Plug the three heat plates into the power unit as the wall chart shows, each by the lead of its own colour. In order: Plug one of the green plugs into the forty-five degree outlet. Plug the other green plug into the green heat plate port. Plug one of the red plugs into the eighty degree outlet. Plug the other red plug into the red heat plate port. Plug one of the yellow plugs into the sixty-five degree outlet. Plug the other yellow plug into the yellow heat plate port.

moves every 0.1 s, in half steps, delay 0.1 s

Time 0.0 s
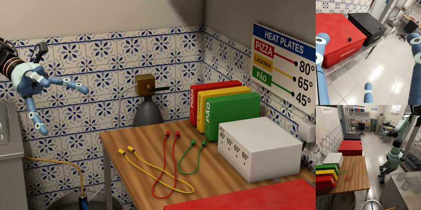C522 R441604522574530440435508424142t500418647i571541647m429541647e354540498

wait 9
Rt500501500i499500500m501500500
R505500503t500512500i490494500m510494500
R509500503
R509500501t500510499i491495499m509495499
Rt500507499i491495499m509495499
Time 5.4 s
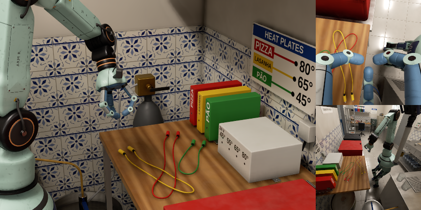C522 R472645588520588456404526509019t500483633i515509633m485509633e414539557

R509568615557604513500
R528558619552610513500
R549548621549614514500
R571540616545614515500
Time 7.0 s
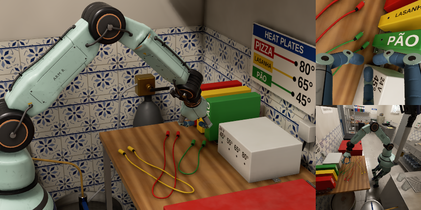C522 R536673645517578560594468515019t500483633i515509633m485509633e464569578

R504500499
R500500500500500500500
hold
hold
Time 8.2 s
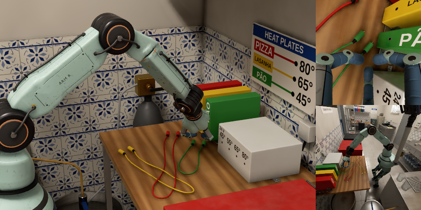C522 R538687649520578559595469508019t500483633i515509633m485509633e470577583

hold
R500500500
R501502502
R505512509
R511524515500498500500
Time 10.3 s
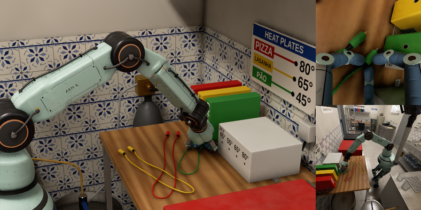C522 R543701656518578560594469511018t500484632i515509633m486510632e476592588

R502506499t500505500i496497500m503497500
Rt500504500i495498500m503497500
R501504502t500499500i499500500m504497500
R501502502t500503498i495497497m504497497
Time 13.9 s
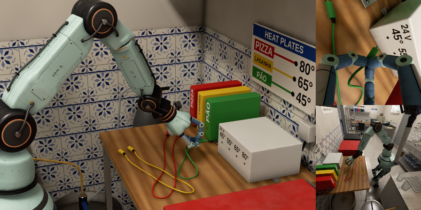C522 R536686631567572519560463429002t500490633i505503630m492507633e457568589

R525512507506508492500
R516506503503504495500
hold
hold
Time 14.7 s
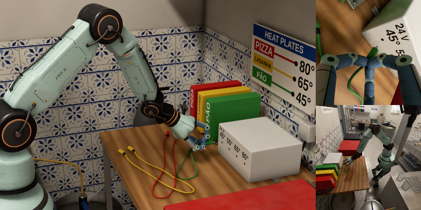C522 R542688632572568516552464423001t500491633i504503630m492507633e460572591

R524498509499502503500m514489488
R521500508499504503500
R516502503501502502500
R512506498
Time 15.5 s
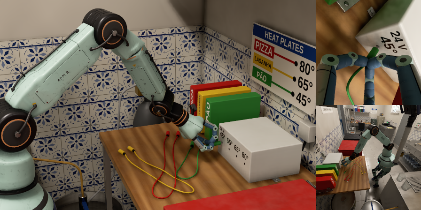C522 R549689633571569515551465422001t500491633i504503630m492507634e463576592

R509500503t500513490i488493490m516488484
R512498505t500515489i486492488m518487482
R514498506i486491487m519486481
R521498508
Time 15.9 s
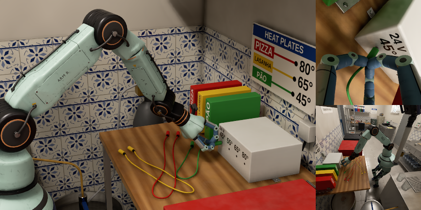C522 R549689634571569515551465422001t500491633i504503629m492507634e464576592

R524498509
R523498507
R525500507
R523500505
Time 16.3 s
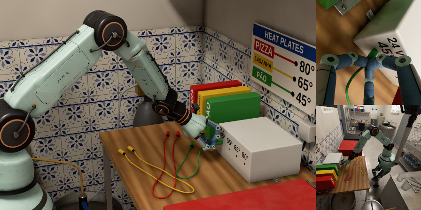C522 R551689635570570515551465422001t500490632i503503628m491507634e464577592

R516500503
R506500500
R506500500
hold
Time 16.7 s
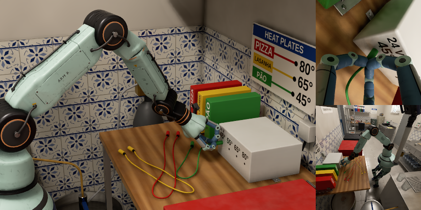C522 R551689635571569515551465422001t500490632i503503629m491507634e464577592

hold
R504500499
R499500498
hold
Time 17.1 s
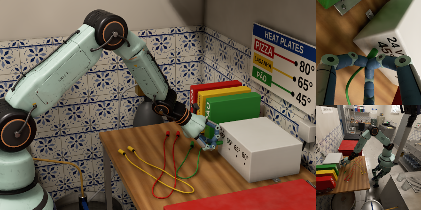C522 R551689635571569515551465422001t500490633i503503629m491507634e464577592

hold
R502500499t500514490i489493490m518488483
R504500499t500509493i494496494m513490488
R502500499t500500497i504501500m502496494
R497498499t500493500i511505503m495501498
R491490497t500492500i511506503m493501499
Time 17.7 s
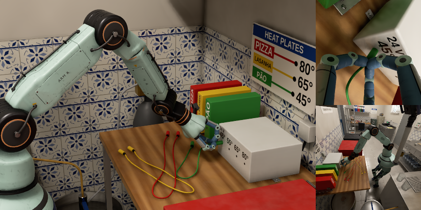C522 R551689634571569515551465421001t500490632i504503629m492507634e464577592

R481484493t500493501i508505503m493502501
R472482492500496500500t500498501m497501501
R468480493500492500500
R469482495499482503500t500501500
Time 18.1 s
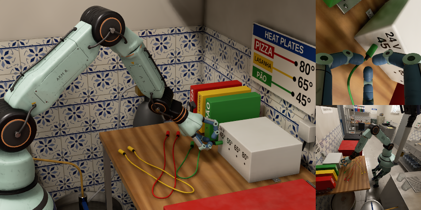C522 R547686633571569516552465422018t500482633i514508632m485508633e461573591

R473484500499472504500
R479488507499468504500
R481494514497466503500
R485496519497464503500
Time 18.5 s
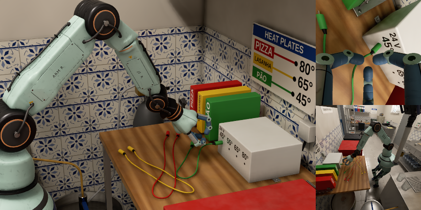C522 R541682634565570528566466433018t500483633i515509632m485508633e459568586

R488498523497464505500
R491502524497464503500
R493506523497464503500
R492510521497462503500
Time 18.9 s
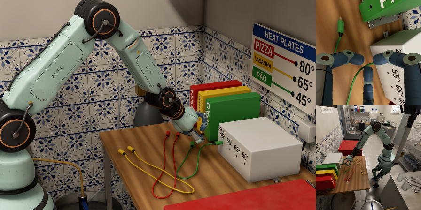C522 R538682639554573542582466454018t500483633i515509632m485508633e460567583

R490512520497462503500
R489514518497464503500
R489516518497464503500
R488520516496462501500
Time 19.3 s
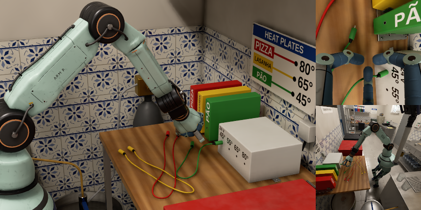C522 R535684644539575553592467479018t500483633i515509632m485508633e463570582

R487520512496464501500
R488520510496468501500
R488520510496472501500
R490522507498480501500
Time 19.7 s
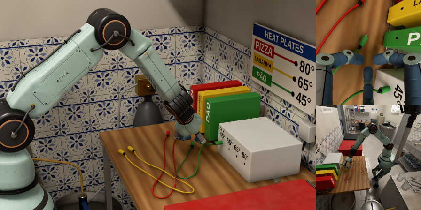C522 R532689647523577560595468505018t500483633i515509632m485508633e467575583

R492520507498486501500
R493512504
R497504503500498500500
hold
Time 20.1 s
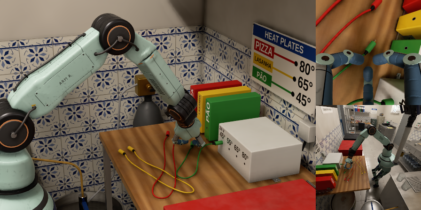C522 R530693648516578561594469515018t500483633i515509632m485508633e470578584

hold
R504504507500494500500
R507510517500488500500
R509518522500482500500
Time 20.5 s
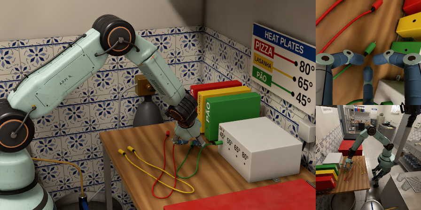C522 R530693649514578561593468519018t500483633i515509632m485508633e470579584

R510520526500478500500
R507524521500482500500
R504522513500490500500
R502518508
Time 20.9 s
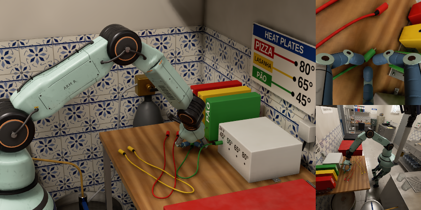C522 R532698654506578562590469531018t500483633i515509632m485508633e474586586

R501516504
R500512500
R500508500
Rt500505500i496498500m505498500
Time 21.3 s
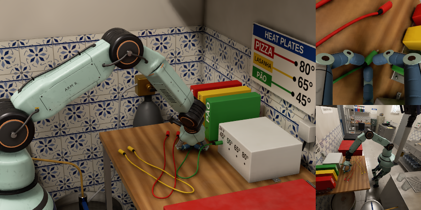C522 R532701655505578562589469532018t500484632i515509632m485508633e475589587

hold
Ri496497500m504497500
Rt500504501i496497500m504497500
Rt500501499i498499498m502498498
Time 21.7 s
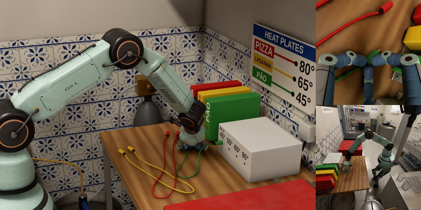C522 R532701655505578562590469532009t500488632i511507633m489507633e476589587

Rt500502498i496498497m505497496
Rt500504497i494497497m506496496
R500504500
Rm506496496
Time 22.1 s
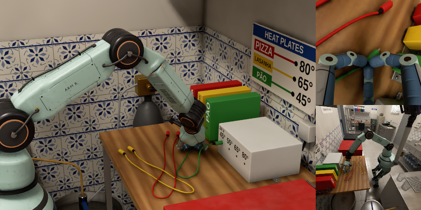C522 R532701655505578562589468532006t500489632i509505630m491506633e476589587

R500502500t500505497i495497498m507496495
R500500500m507495494
R498494501t500506496i496497498m508494494
R498488501t500507496i496498498m509494493
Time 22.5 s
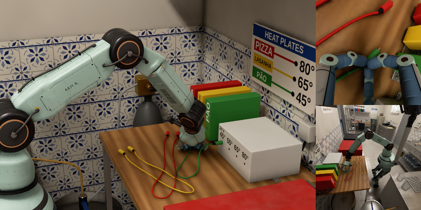C522 R532701655505578562589469532002t500489633i505503629m491506633e476589587

R497482499i495497498m509493493
R495474497t500508495i495497497m510493492
R492462496i494497496m511492491
R491458497
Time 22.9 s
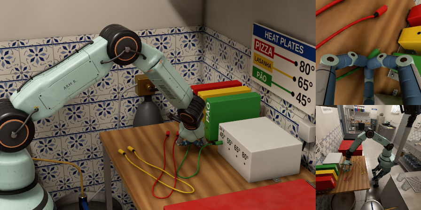C522 R531696655506578562590468531001t500490633i505503629m491507633e474586586

R493472498
hold
hold
hold
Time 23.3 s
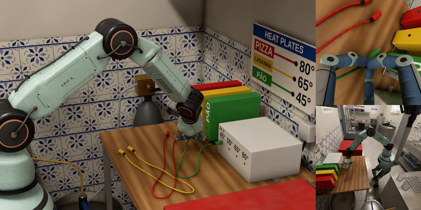C522 R530691654506578562590468531001t500490633i504503629m491507633e472582585

hold
hold
R497498503502506499500
R496496508502516499500
R494494508500526500500
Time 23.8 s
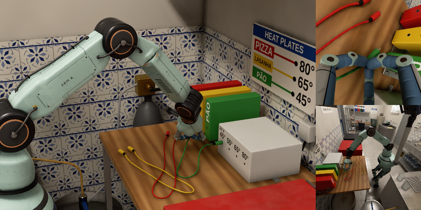C522 R530691655508577563590468528001t500490633i504503629m491507633e471581585

R494494508501532502500
R494492508502536499500
R494494508502536499500
R492494509502538499500
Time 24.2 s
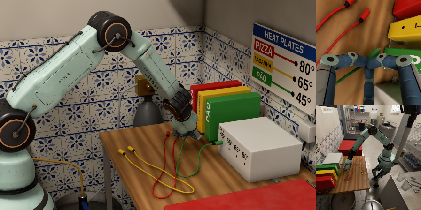C522 R529690656523577560595468505001t500490633i504503629m492507633e467577587

R493496511500538500500
R495494510500534500500
R496494508502530499500
R497496505502526499500
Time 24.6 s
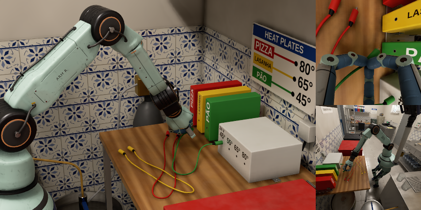C522 R528688658538577552592468479001t500490633i504503629m492507633e462573591

R498496507500524500500
R498496507500522500500
R498498507502520499500
R499498504501522497500
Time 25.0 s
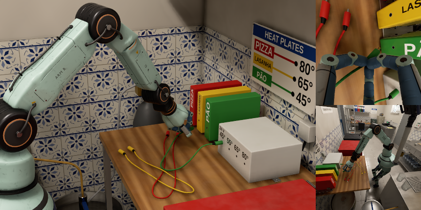C522 R528688660547576544587468462001t500490633i504503629m492507633e458572594

R500496506499522498500
R500496506500522500500
R501498508500526500500
R503498510501532497500
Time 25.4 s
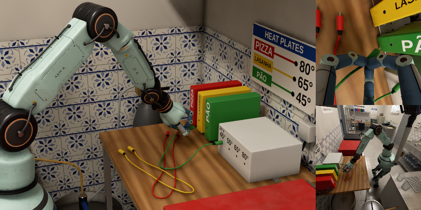C522 R528687661554576537580468450001t500490633i504503629m492507633e456572597

R503500510502534499500
R507502508500534500500
R513504508500526500500
R518506509500516500500
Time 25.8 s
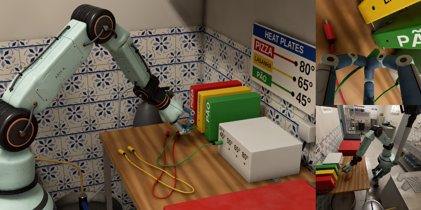C522 R529687662562575523565467432001t500490633i504503629m492507633e454575602

R519506508500510500500
hold
hold
hold
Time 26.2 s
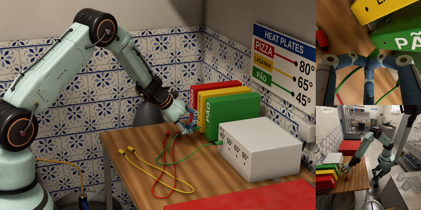C522 R532688663563575519561467428001t500490633i504503629m492507633e455578604

hold
hold
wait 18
R507500502
R514498506t500510493i492495494m514491489
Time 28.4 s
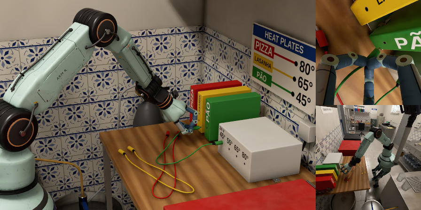C522 R533688663563575519561467428001t500490633i504503629m492507633e455578604

R517498507m514490488
R516498505t500511492i491495493
R513502502m514490487
R510508499
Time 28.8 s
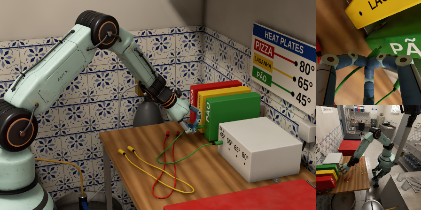C522 R536688665563575519561467428001t500490633i504503629m492507633e456580605

R510510497
R510508497
R508504499
R506500500
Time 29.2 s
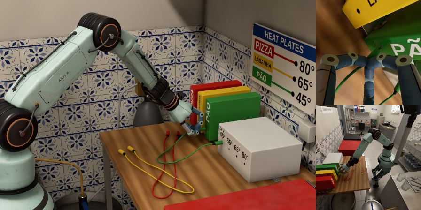C522 R538690664563575519561467428001t500490633i504503629m492507633e458581605

R507498502
R509498503t500512491i490494492m516489486
R514498506t500514490i488493490m518488484
R519498507t500515488i487492488m520487481
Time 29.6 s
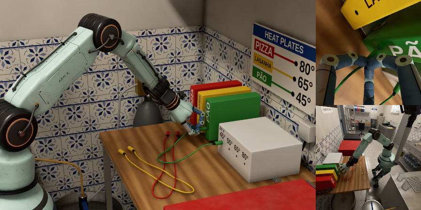C522 R539689665563575519561467428001t500490633i504503629m492506633e458582605

R521498508
R521500508i487492488
R523500507501500497500
R521500508
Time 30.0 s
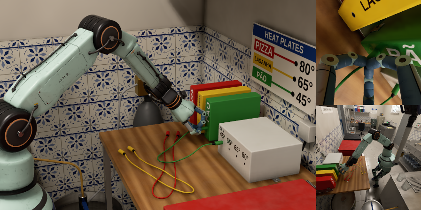C522 R540689665563576519561467428001t500490633i503502629m491506633e459583605

R512500505
R505500503
R505500503
R505500503
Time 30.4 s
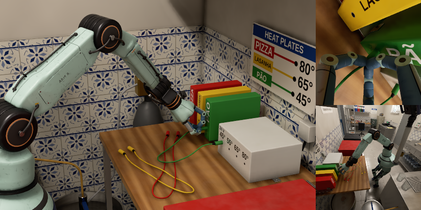C522 R540689665563575519561467428001t500490633i503502629m491506633e459583605

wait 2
R502500499
R497500499
hold
Rt500514490i489493490m518488483
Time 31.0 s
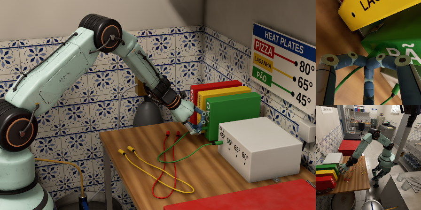C522 R540689665563575519561467428001t500490633i503502629m491506634e459582605

Rt500512492i492495493m515490487
hold
Ri492495493
R500500500t500507494i496497496m510493490
R503500501t500499498i504502501m501498496
R500500500t500493499i510506503m495502498
R496496499t500492500i510506503m493502499
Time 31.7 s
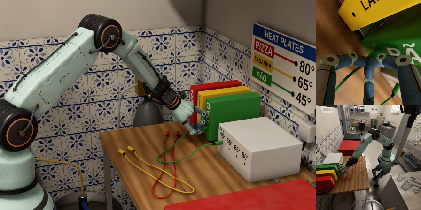C522 R540689665563575519561467428002t500490633i505503629m491506633e459582605

R489490497i509505503
R484484495m497501501
R476482491499496503500t500501500i502501501
R470482491497490503500t500501500
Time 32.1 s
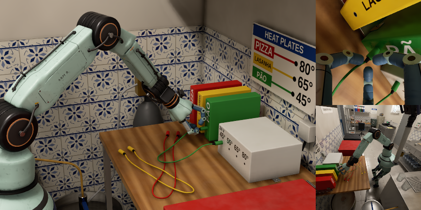C522 R538687664563575520561467428019t500482633i515509632m485508632e457580604

R473484494497482503500i499500500
R476488497497474503500
R481490500497468503500
R482492504497466505500
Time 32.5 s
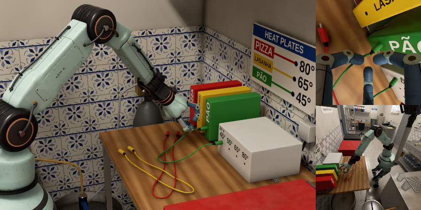C522 R532684663559577526571467437018t500483633i515509633m485508633e455574601

R483494505499466504500
R487496511501466502500
R490500514500466500500
R490504516500464500500
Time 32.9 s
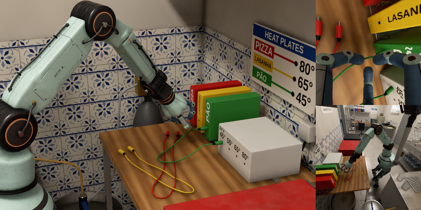C522 R528682665549578539585468458018t500483633i515509633m485508633e455571596

R492506513500466500500
R494508513500466500500
R494510513500466500500
R493514511501466502500
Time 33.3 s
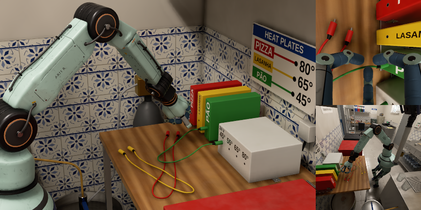C522 R526683669537578550593468482018t500483633i515509633m485508633e458572595

R490516507501464502500
R492514507502464499500
R493514504502466499500
R491516505500466500500
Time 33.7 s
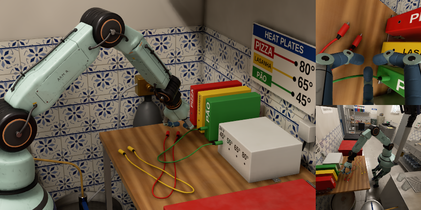C522 R523686671522578558594468507018t500483633i515509633m485508633e462576594

R491518505500470500500
R493518504503474501500
R492518502503480501500
R492518502501488502500
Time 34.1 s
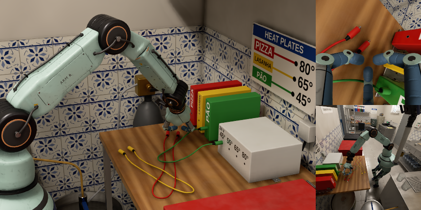C522 R521690672508578562590468528018t500483633i515509633m485508633e466581594

R494512502500494500500
hold
R500500500
hold
